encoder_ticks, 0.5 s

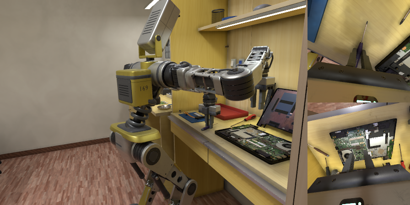R joints 101 107 -83 124 97 -106 34, 252 -446 181, 0 0 -100, 28 96 0, 28. L joints 71 -17 -92 81 71 -90 -80, 295 -170 13, 0 0 -100, 4 -100 0, 15. Torso joints 315. Base. Camera -572 -837 399, 58 78 -22, 80 -60 -5
3196,3262,1101,3461,3153,841,2439,28,2855,1857,999,2964,2860,1019,1138,15,315,0,0,2048

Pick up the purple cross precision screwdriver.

3196,3262,1100,3461,3153,841,2439,28,2893,1851,1052,2984,2888,972,1186,0,315,0,0,2048
